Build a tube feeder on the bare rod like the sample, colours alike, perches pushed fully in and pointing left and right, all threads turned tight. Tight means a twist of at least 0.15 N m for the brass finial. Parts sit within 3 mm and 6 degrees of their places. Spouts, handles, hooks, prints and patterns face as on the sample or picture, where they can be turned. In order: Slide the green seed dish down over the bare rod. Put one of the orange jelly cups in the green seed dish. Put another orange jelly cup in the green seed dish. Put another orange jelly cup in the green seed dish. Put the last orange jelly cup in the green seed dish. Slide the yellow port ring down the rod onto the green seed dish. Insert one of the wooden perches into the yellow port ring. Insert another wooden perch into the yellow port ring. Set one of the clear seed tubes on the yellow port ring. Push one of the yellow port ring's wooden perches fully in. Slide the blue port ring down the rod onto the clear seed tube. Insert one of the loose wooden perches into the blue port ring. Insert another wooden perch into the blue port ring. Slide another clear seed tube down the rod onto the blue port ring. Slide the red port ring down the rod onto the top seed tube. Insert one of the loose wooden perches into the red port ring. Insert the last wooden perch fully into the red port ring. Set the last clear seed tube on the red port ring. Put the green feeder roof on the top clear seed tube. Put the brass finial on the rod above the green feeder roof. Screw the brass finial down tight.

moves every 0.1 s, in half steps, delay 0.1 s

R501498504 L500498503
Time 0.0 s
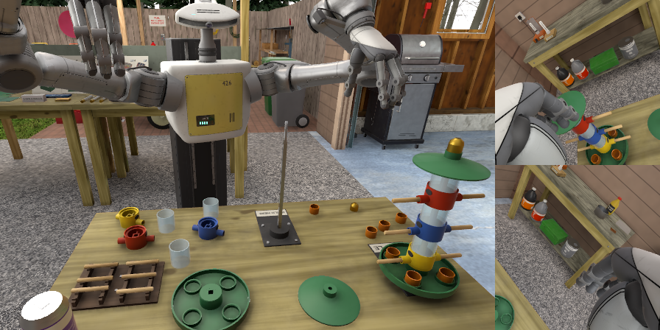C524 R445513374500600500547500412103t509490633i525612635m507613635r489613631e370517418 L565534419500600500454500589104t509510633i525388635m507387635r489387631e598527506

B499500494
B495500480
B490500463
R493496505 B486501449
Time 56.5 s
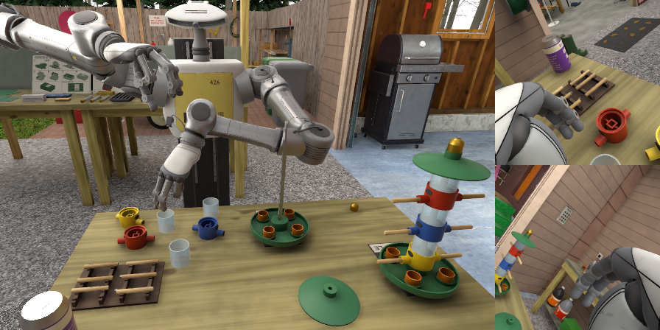C524 R455534408543586473573450454060t512513634i526589636m507589635r489543572e333499467 L442604423473596510523497597067t512491634i526407636m507407636r489456571e544580463

L411524519501514522500
L428520516502510516500
L452514512500506510500
L477506506499504506500
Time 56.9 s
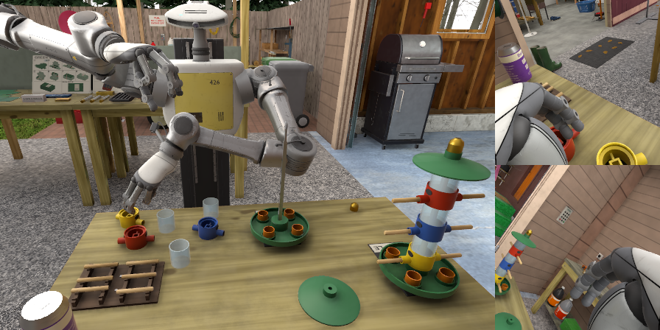C524 R455534408543586473573450454060t512513634i526589636m507589635r489543572e333499467 L423608427462591514532499595067t512491634i526407636m507407636r489456571e534588463

hold
hold
hold
L489516505
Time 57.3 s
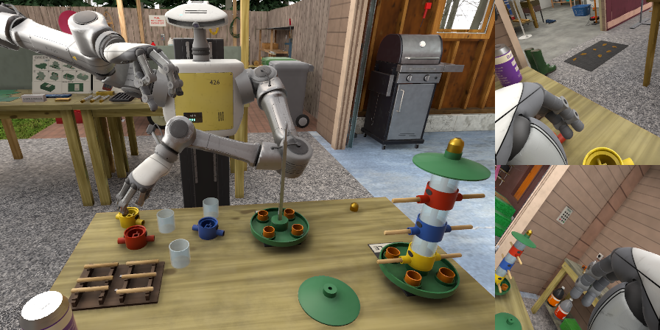C524 R455534408543586473573450454060t512513634i526589636m507589635r489543572e333499467 L421609427461591514533499594067t512491634i526407636m507407636r489456571e534588463

L478532511
L476538512
L481536508
L489534505
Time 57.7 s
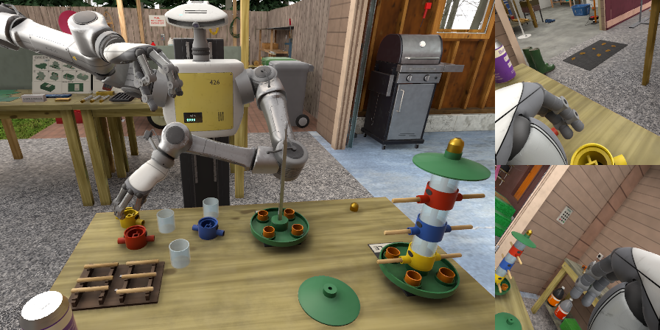C524 R455534408543586473573450454060t512513634i526589636m507589635r489543572e333499467 L417616429461591515533499594067t512491634i526407636m507407636r489456571e530594465

L496528505t500497500i500501500m500502500
L502520503t501494500i500504500m500505500
L501512502m500505500
L501504502t501495500i500504500m500505500
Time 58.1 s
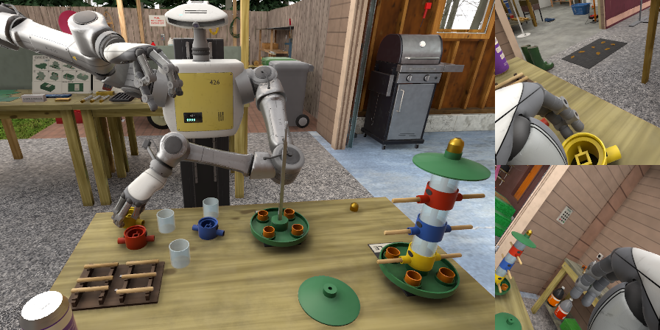C524 R455534408543586473573450454060t512513634i526589636m507589635r489543572e333499467 L416622429461591514533499594060t512487634i526410636m507411636r489456571e529597467

Lt501496500i500505500m500505500
Li500505500m500505500
Lt501497500i500505500m500505500
Lt501496500i500506500m500506500
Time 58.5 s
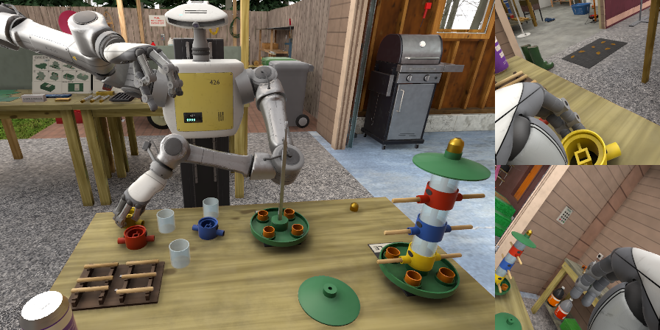C524 R455534408543586473573450454060t512513634i526589636m507589635r489543572e333499467 L416622429461591514533500594050t513482634i526416636m507417636r489456571e529597467

Lt500501500i500506500m500500499
L501494502t500495499i500503499m500503499
L501482502t501484498i499506499m500507498r500500498e503488493
L502464503t502474495i499510498m499511497r500500497e504478488
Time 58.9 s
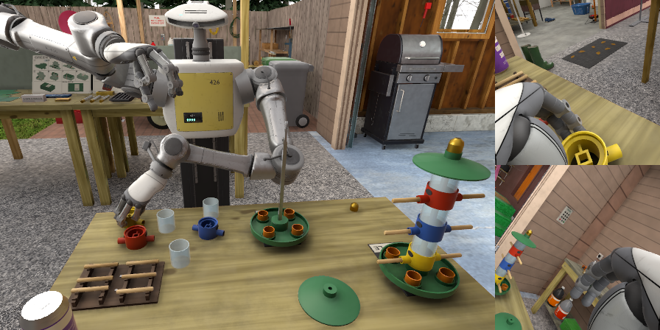C524 R455534408543586473573450454060t512513634i526589636m507589635r489543572e333499467 L416621429461591514533499594048t513483634i526419635m507419635r489456571e529596466

L509444506498498501500t502473494i498512498m499512497r500500497e508470484
L520430508498496501500t502473493i498514497m500514496r500500497
L543424516500494500500t502474494r500500497
L563426524502490499500t502474494r500500497
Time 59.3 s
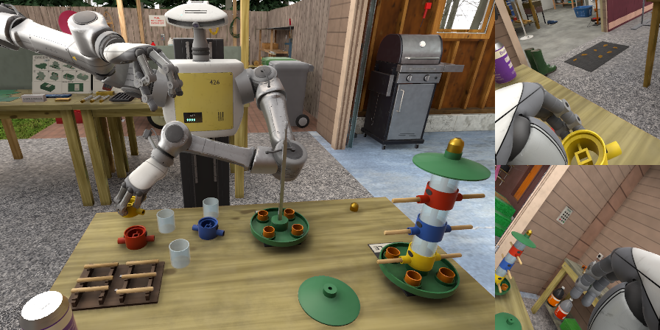C524 R455534408543586473573450454060t512513634i526589636m507589635r489543572e333499467 L419609430460591513531500595045t514480634i525419635m507419635r489456567e533589463

L576426527500488500500t502474494r500499497
L580428530500488500500t502473494r500499497
L581428528502488499500t502473494r500499497e561460503
L580428527502490499500t502473494e559454505
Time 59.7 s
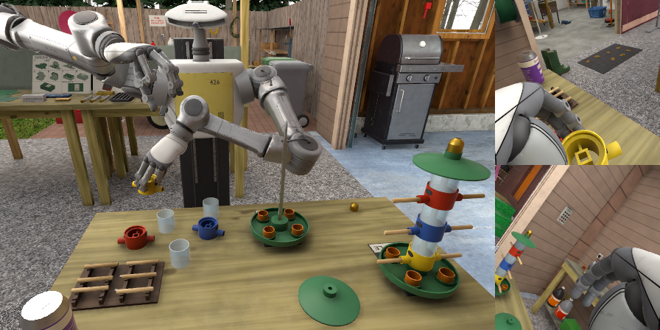C524 R455534408543586473573450454060t512513634i526589636m507589635r489543572e333499467 L435593435458590509522501597045t513481634i526419635m507420635r489455563e545583464

L581428524502490499500t502473494r500499498e557458508
L580428520502488499500t502473494e559454510
L580430512502488499500t502473494r500498499
L581430504500488500500t502473494
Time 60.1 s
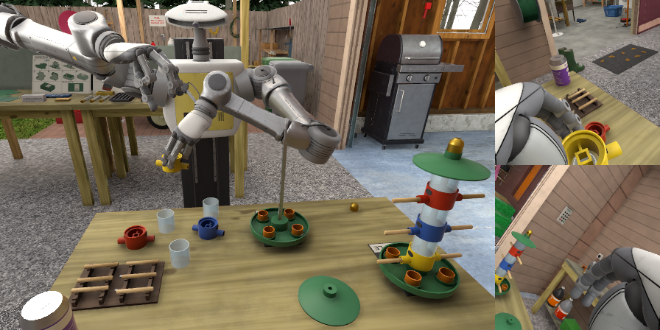C524 R455534408543586473573450454060t512513634i526589636m507589635r489543572e333499467 L452578439458590506514500599045t513481634i526419635m507420635r489454560e558573466

L581432494500488500500t502473494
L581432487502488499500t502473494
L583432478502488499500t502473494
L584432473499488498500t501473494
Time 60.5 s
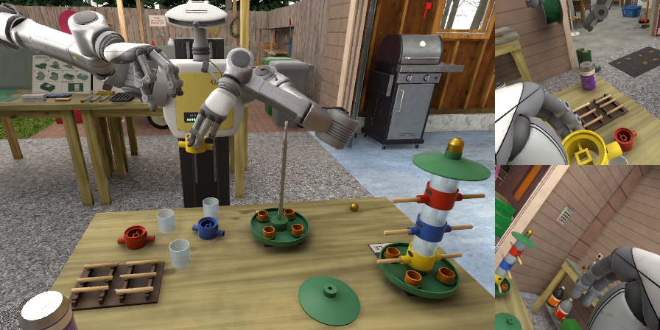C524 R455534408543586473573450454060t512513634i526589636m507589635r489543572e333499467 L470564437457590502505500600045t513481634i526419635m507420635r489453560e571563471

L581434470499488498500t501473494
L580434468500488500500t501473494
L581434470500486500500t501473494
L581436470500486500500t501473494i499513498
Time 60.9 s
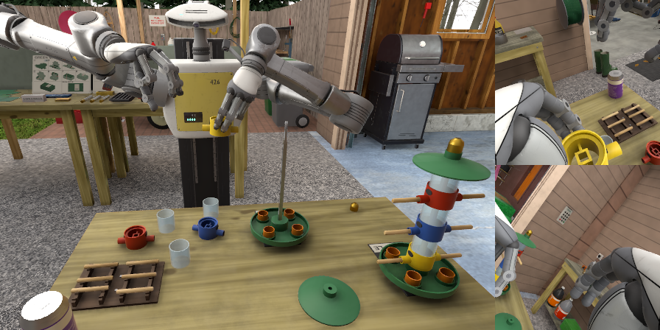C524 R455534408543586473573450454060t512513634i526589636m507589635r489543572e333499467 L488549429457590498495500600045t513481634i526419635m507420635r489453560e580553478

L581440470499488498500t501473494
L581446472499490498500t501473494
L579464481500492500500t501473493
L577482487t501473493
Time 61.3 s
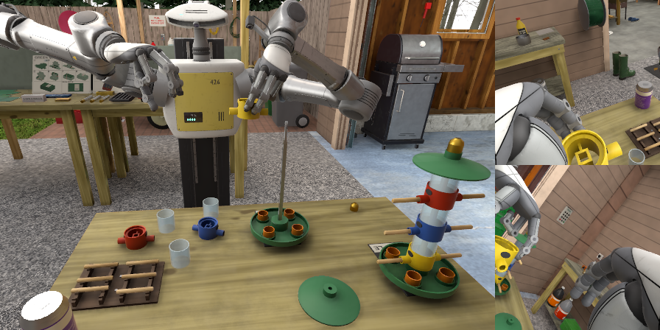C524 R455534408543586473573450454060t512513634i526589636m507589635r489543572e333499467 L507537422458591495486499599045t513481634i526419636m507420635r489453560e587547485

L576494493t501473493
L571504496t501474494
L550514499t501474494
L526520502t501474494
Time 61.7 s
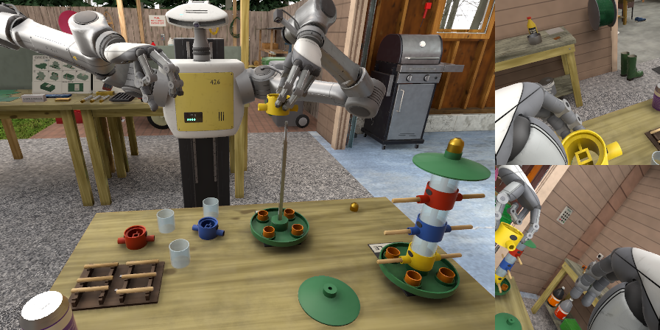C524 R455534408543586473573450454060t512513634i526589636m507589635r489543572e333499467 L521537420458590494486500599045t513481634i526419636m507420635r489453560e593549493

L507516503t501473494
Lt501473494
L498498501t501474494
Lt501473494
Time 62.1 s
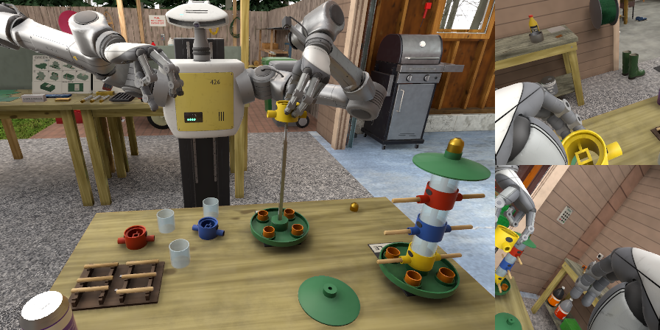C524 R455534408543586473573450454060t512513634i526589636m507589635r489543572e333499467 L523540420458590494486500599045t513481634i526419636m507420635r489453560e594551494

L500498503499500498500t501473494
L500500503501500494500t501473494
L500504503501502492500t501473494
L497512502t501473494
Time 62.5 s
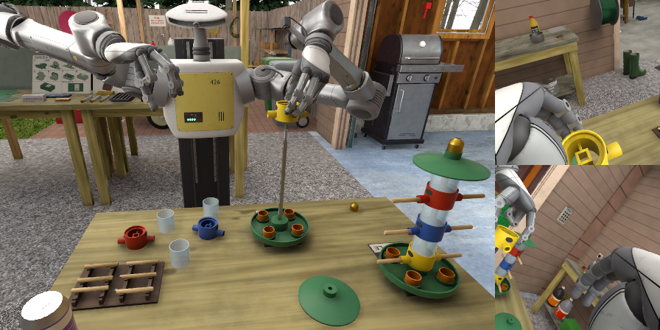C524 R455534408543586473573450454060t512513634i526589636m507589635r489543572e333499467 L523540420460592495486500599045t513481634i526419636m507420635r489453560e593550494

L500524503t501473494
L500538503t501473494
L500546503t501473494
L500554503t501473494
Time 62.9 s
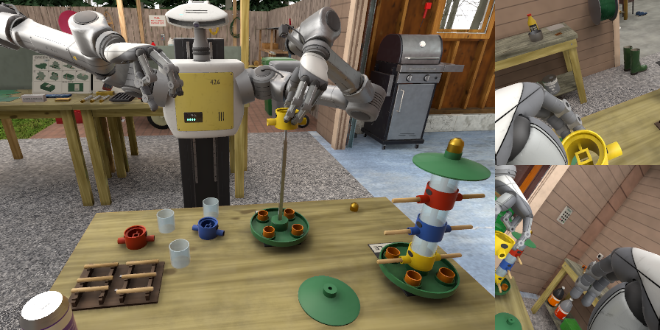C524 R455534408543586473573450454060t512513634i526589636m507589635r489543572e333499467 L523547420462592495487500599045t513481634i526419636m507420635r489453560e594555496

L501562502t501473494
L501578502t501473494
L500592503t501473494
L500600503t501473493
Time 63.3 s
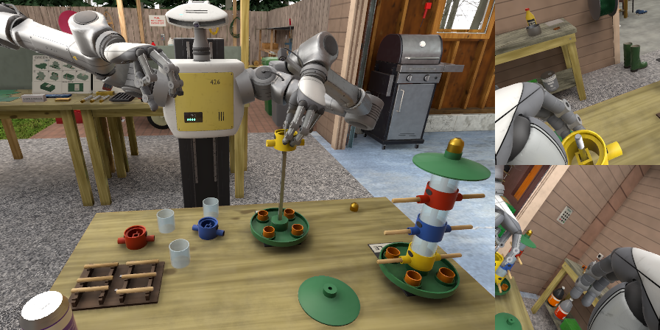C524 R455534408543586473573450454060t512513634i526589636m507589635r489543572e333499467 L523563420462592495487500599045t513481634i526419636m507420635r489453560e595566501

L500600503t501473493
L500602503t501473494
L500600503t501473494
L501600502t501474494
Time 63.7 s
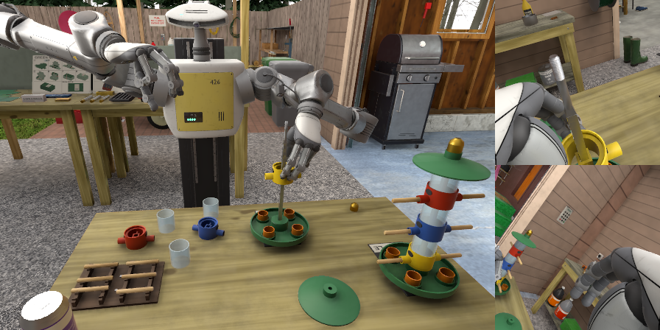C524 R455534408543586473573450454060t512513634i526589636m507589635r489543572e333499467 L523585420461592495487500599045t513481634i526419636m507420635r489453560e594580508

L501598502t501473494
L500586503t501473494
L500568503t501473494
L500548503t501473494
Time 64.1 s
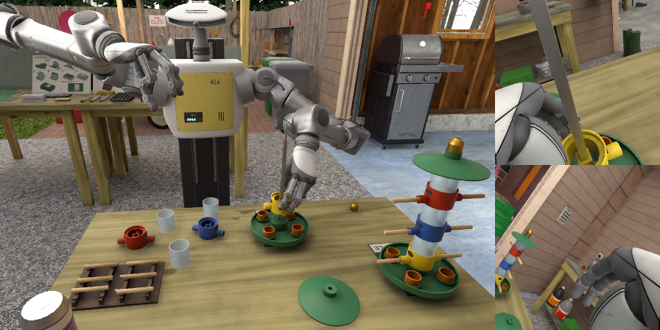C524 R455534408543586473573450454060t512513634i526589636m507589635r489543572e333499467 L523606420461592495487500599045t513481634i526419636m507420635r489453560e592591514

L501528502t501473494
L500512500t501473494
Lt501473494
L500500503t501473494
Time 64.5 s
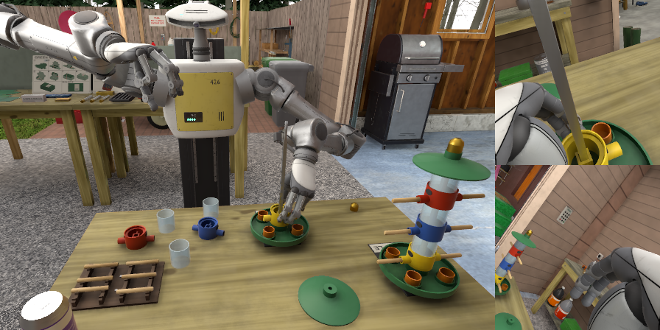C524 R455534408543586473573450454060t512513634i526589636m507589635r489543572e333499467 L523611420461592495487500599045t513481634i526419636m507420635r489453560e591594515

Lt501473494
R500502500t500502501i500498500m500498500 Lt501480496i499510498m499510497
R496518491504504502500t501506501i500495500m500495500 Lt500493499i499503499m500504499
R493536480506512505500t501509500i500492500m500492500 L500498500t500501500i500499500m500499500
R492560464510520507500t502510500i500490500m500490500 L500498500
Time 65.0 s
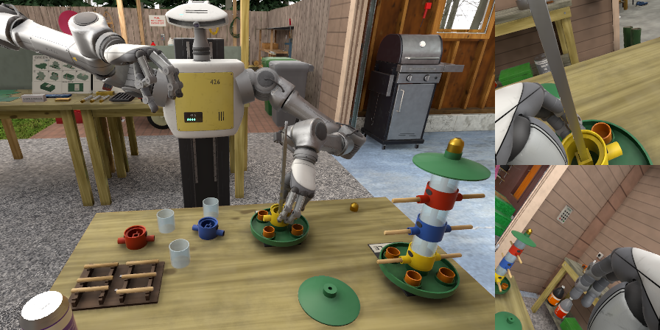C524 R454537407541587474573451451053t513516634i526585636m507586635r489543572e334501465 L523611420461592495487500599047t513482634i526418635m507419635r489453560e591594515

R489578454513526508500t502510500i500489500m500489500 Li500499500m500499500
R486588449514528510500t502510500i500489500m500489500 L500498503t500501500i500499500
R487588450514528510500t501503500i500494500m500495500e529524458 L502494503t500502500i500497500m500497500
R487586450514528510500t501503500i500496500m500496500 L510482503t499506500i500494500m500493500r500502503
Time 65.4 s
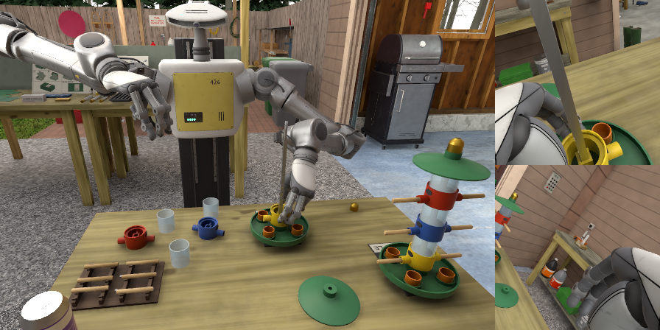C524 R451554396530592477565462434027t515529634i526572636m507572636r489543572e338507457 L523611420462592495487500599050t513483634i526417636m507417635r489453560e591593515

R487586450512528511500t500502499i499497499m500498499 L523470505t499507500i499492500m500491500r500503507
R486588449514528512500t501513497i499493498m500493498r500500498 L552468508500502500500r500503507
R486586449514528510500t500502500i500499500m500499500r501500500 L577470509497504500500r500501506
R486586449514528510500t500504499i500498499m500498499r500500499e546526458 L584460504490510497500r500500504
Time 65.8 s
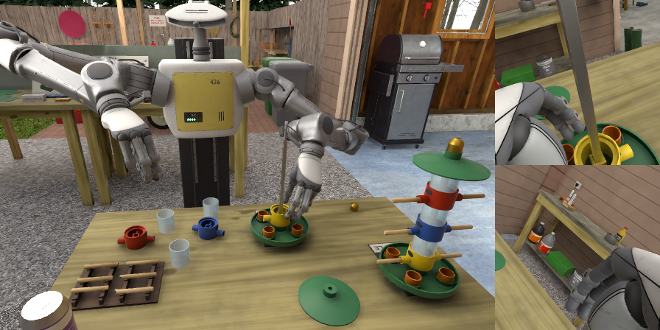C524 R448574385518597482551475418014t516536633i525566634m507567634r489543571e346513448 L531606421462592495488500599065t512490634i526409636m507408635r489456567e597586521

R486586449512530511500t499496502i500503501m500503501r500500501e553524458 L579446498484518494500r500500503
R485586447512530511500m500502501 L576434493480522492500
R485588447514528510500 L572428491480524492500
R485588447514528510500t500499500 L568426496479526491500r500500501
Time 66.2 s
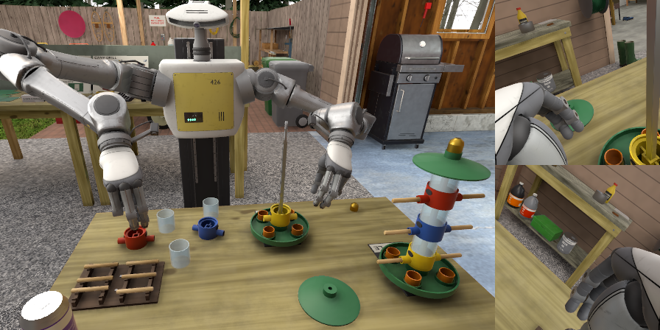C524 R444594374508599490533488406020t516533635i525569635m507569635r489543571e356519439 L549594419465593489502513599066t512491634i525408636m507408635r489456571e604574529

R486584449512526511500e564534462 L567428504477526492500
R488566459509522509500e555528471 L566430517478526493500e514462534
R493544473506516505500 L564430528478526493500t500499500
R494522487502508503500 L558432540479526491500
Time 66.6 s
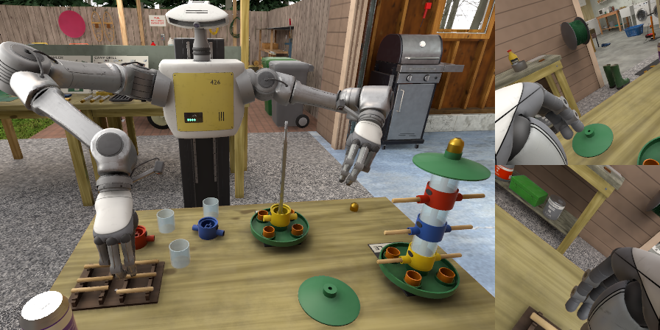C524 R441612363501600500515500401020t515532634i525569635m507569635r489543572e366526433 L566576421467592479525530592066t512491634i525408636m507408635r489456571e608564537

L553434551479526491500
L550436560479526491500
R500498503500500500500 L549438566480526492500
L548440569480526492500
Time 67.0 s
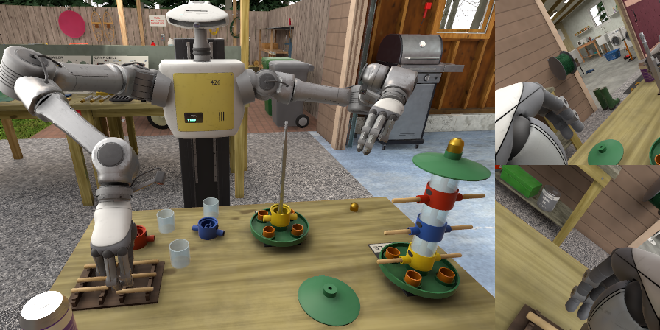C524 R441613363500600500514500401020t515532634i525569635m507569635r489543572e367526433 L578562433468590469544543579066t512490634i525408636m507408635r489456572e609560548

L547444567480526492500
L538454557485520493500
L525468539492514496500
L512484521496508498500
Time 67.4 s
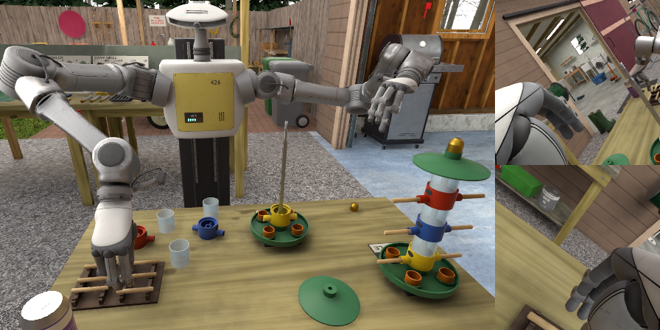C524 R441613363500600500514500401020t515532634i525569635m507569635r489543572e367526433 L587552444467587462556550566066t512490634i525408636m507408635r489456572e609562553

hold
hold
hold
L497498502
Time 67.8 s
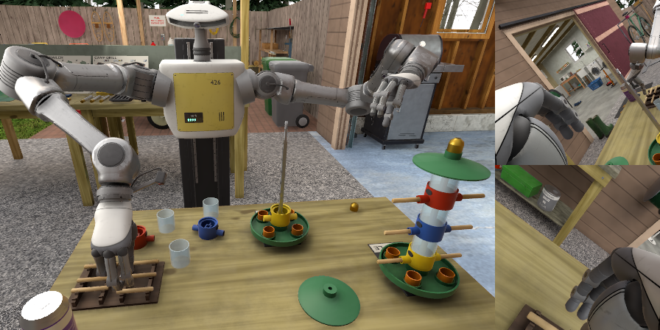C524 R441613363500600500514500401020t515532634i525569635m507569635r489543572e367526433 L587551445467586462557550565066t512490634i525408636m507408635r489456572e609563553

hold
hold
L494498502
hold
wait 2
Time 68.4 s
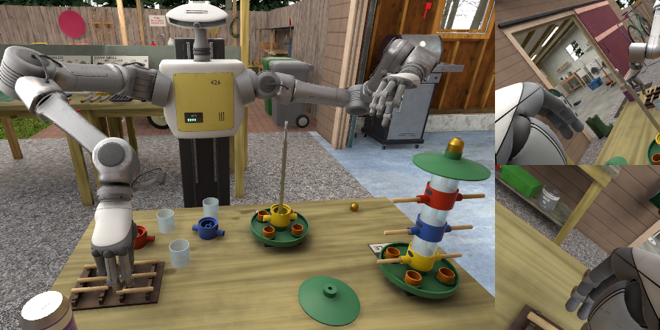C524 R441613363500600500514500401020t515532634i525569635m507569635r489543572e367526433 L587551445467587462557550565066t512490634i525408636m507408635r489456572e609563553

R503518500
R508536501
R506540501
R500532500t500502500i500498500m500498500
